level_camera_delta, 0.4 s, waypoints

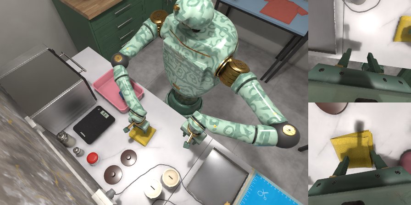R -84 973 373, -2 100 0, -85 -2 53, 65. L 178 846 272, 0 100 0, -72 0 70, 49. Base. Camera 1026, 0 87 49, 100 0 0

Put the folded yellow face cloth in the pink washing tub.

R500532499500500500500 L500500500 B500500500
